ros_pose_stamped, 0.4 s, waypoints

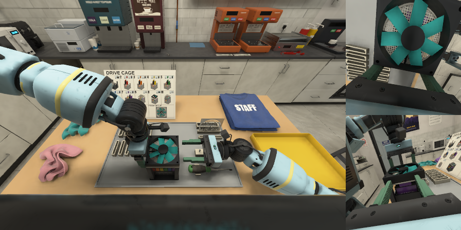R 340 -49 158, -1 100 -1, 100 1 1, 60. L 340 109 146, 0 -1 -100, -100 0 0, 93. Base. Head 0 46. Camera 116 1 587, 69 0 -72, 0 -100 0
right_pose: {position: {x: 0.3396, y: -0.0486, z: 0.1575}, orientation: {x: -0.497, y: -0.506, z: -0.500, w: 0.498}}
right_gripper: {position: 0.0598}
left_pose: {position: {x: 0.3396, y: 0.1089, z: 0.1456}, orientation: {x: 0.708, y: -0.706, z: 0.003, w: 0.002}}
left_gripper: {position: 0.0931}
base: {forward: 0.0000, left: 0.0000, turn_left: 0.000}
head: {pan: 0.002, tilt: 0.803}

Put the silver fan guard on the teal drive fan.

right_pose: {position: {x: 0.3893, y: -0.1830, z: 0.1464}, orientation: {x: -0.543, y: -0.548, z: -0.453, w: 0.447}}
right_gripper: {position: 0.0258}
left_pose: {position: {x: 0.3395, y: 0.1082, z: 0.1456}, orientation: {x: 0.708, y: -0.706, z: 0.002, w: 0.002}}
base: {forward: 0.0000, left: -0.0001, turn_left: 0.000}
head: {pan: 0.004, tilt: 0.803}
